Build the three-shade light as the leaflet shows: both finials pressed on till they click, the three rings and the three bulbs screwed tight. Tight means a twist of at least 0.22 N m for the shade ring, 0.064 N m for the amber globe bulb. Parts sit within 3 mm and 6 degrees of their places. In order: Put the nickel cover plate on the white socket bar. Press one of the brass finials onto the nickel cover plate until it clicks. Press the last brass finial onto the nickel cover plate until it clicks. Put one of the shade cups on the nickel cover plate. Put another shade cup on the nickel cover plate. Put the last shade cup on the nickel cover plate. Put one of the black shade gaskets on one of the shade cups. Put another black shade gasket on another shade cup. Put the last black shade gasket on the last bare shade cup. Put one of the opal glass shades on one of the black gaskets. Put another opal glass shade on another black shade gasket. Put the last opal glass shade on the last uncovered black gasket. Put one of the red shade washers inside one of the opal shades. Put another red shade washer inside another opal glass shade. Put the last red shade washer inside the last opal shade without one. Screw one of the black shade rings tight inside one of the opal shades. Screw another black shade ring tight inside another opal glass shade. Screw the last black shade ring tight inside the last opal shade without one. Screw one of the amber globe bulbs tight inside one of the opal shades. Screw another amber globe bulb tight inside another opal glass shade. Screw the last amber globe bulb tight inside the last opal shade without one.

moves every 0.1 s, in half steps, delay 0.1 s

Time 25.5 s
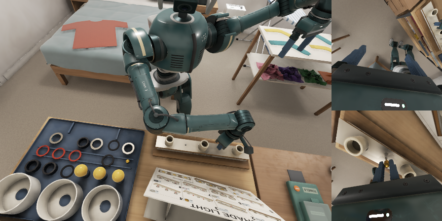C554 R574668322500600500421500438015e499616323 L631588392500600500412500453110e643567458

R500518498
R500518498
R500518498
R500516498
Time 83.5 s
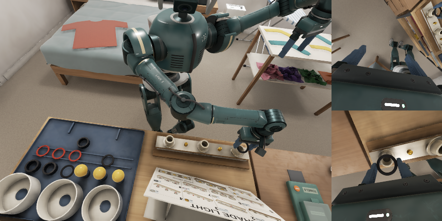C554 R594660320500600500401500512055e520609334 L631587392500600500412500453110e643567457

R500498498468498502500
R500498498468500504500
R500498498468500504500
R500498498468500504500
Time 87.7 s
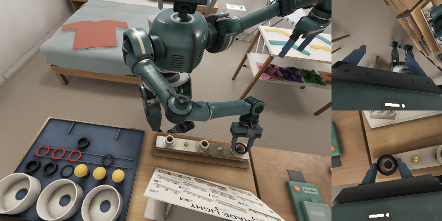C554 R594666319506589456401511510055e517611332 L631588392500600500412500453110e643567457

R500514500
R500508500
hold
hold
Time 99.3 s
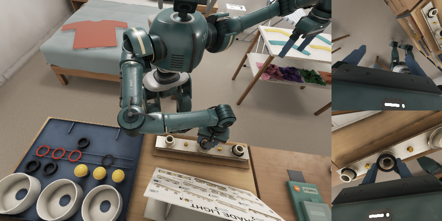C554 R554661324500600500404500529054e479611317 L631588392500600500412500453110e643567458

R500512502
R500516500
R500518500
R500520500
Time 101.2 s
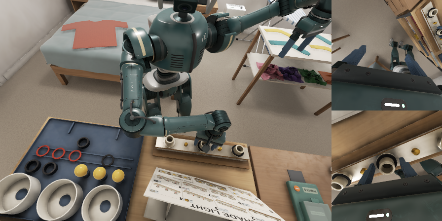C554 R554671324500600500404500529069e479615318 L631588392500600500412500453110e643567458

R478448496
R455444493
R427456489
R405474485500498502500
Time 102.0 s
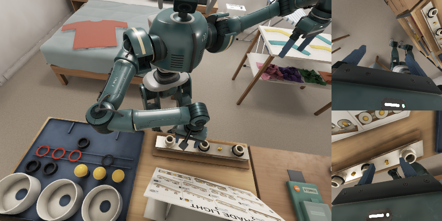C554 R528657320500600499403501526069e453609319 L631588392500600500412500453110e643567458

R393500484500494502500
R393502484500494500500
R393502484500494500500
R395500484502492500500
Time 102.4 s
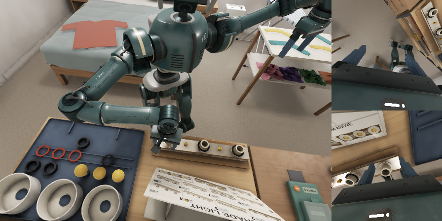C554 R505657317500600499402501522069e431607328 L631588392500600500412500453110e643567458

R395500484502492502500
R395500484500494502500
R393500484500494500500
R393502484500494500500
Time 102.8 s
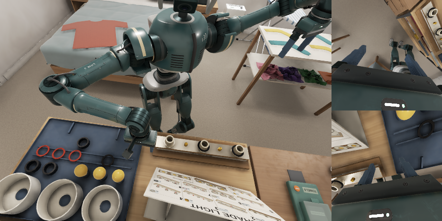C554 R479657313500600499401500516069e410602347 L631588392500600500412500453110e643567458

R393504484500494500500
R395508484
R399522485500498500500
R409538487e477494546
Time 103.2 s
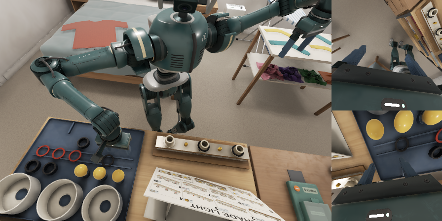C554 R459658309500600499401500512069e402598359 L631588392500600500412500453110e643567458

R441556490
R475566494
R494556498
R500536500
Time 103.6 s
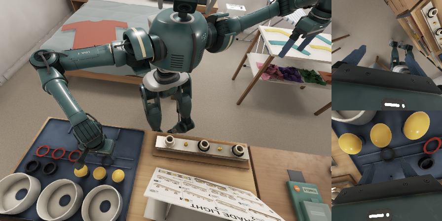C554 R445669307500600500401500512069e400597365 L631587392500600500412500453110e643567458

R500518502
hold
R500500500
hold
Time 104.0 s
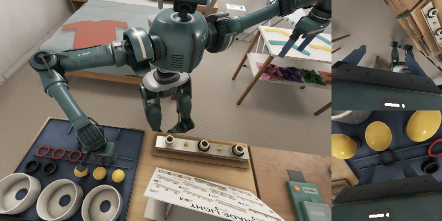C554 R445674307500600499401500512069e400598364 L631588392500600500412500453110e643567458

hold
R500512500
R500522500
R498530500
R498530500
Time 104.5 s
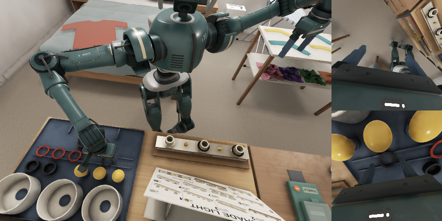C554 R445677307500600499401500512069e400598363 L631588392500600500412500453110e643567458

R500524500
R500518500
R500510500
hold
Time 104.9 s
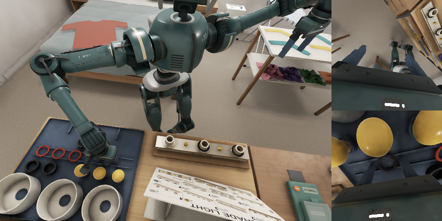C554 R445682307500600499401500512069e401598362 L631588392500600500412500453110e643567458

hold
R500500500500500500476
hold
hold
hold
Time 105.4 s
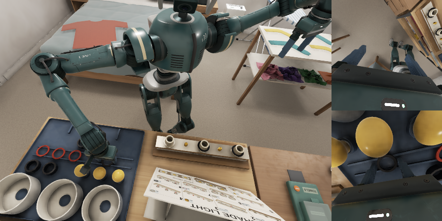C554 R445682307500600499401500512056e401599362 L631588392500600500412500453110e643567458

hold
hold
R500484500
R500464500
R500440502
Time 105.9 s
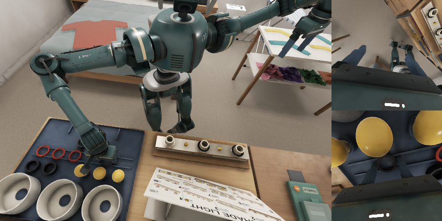C554 R445681307500600499401500512055e401598362 L631588392500600500412500453110e643567458

R504424502
R518416505
R539420511
R566442519
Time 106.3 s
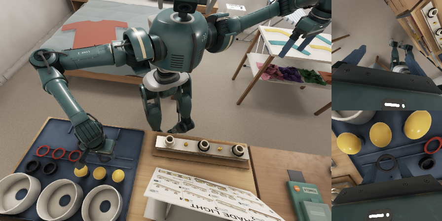C554 R447666308500600499401500512055e400597365 L631588392500600500412500453110e643567458

R590468525
R602486529
R602496529
R602500529
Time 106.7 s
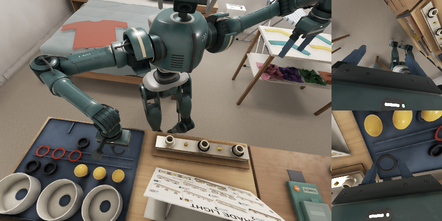C554 R464657313500600499401500512055e403599357 L631588392500600500412500453110e643567458

R602500529500500500500
R602500529e562516423
R602500529
R600500529500498500500
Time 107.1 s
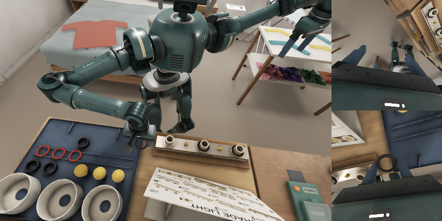C554 R486657319500600500401500512055e414604342 L631588392500600500412500453110e643567458

R598504527
R588508524500500500500
R574512521
R549516514
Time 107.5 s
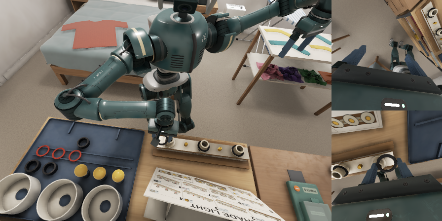C554 R507658325500600500401500512055e432607327 L631588392500600500412500453110e643567457

R527516508
R510510503
R504504500
hold
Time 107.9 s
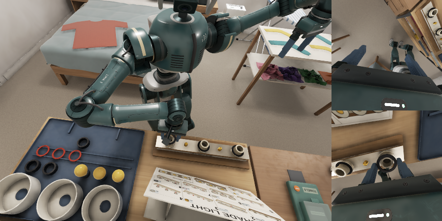C554 R514661327500600500401500512055e439610324 L631588392500600500412500453110e643567457

hold
hold
R500504504
R501508508
R500510506
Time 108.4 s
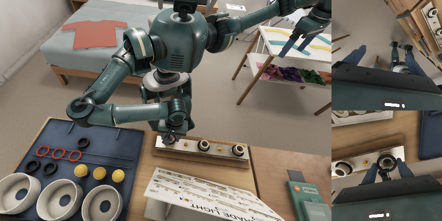C554 R514662328500600500401500512055e439610324 L631588392500600500412500453110e643567457

R500512502
R500516500
R500518500
R500522500
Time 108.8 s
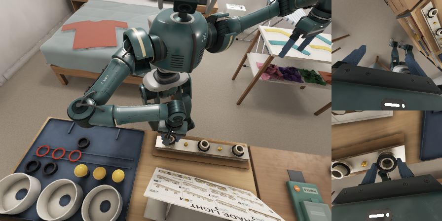C554 R514664328500600500401500512055e440611324 L631588392500600500412500453110e643567458

R500524500
R500524500
R500522500
R500514500
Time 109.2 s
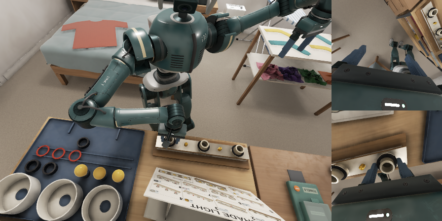C554 R514669328500600500401500512055e439613324 L631588392500600500412500453110e643567458

hold
hold
R500504500500500500514
R500504500500500500513
hold
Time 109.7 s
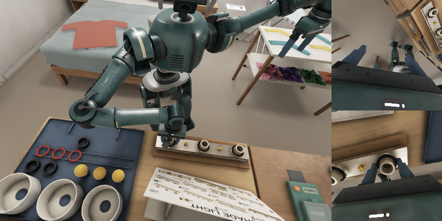C554 R514670328500600500401500512057e440614325 L631588392500600500412500453110e643567458

hold
hold
hold
R500484500
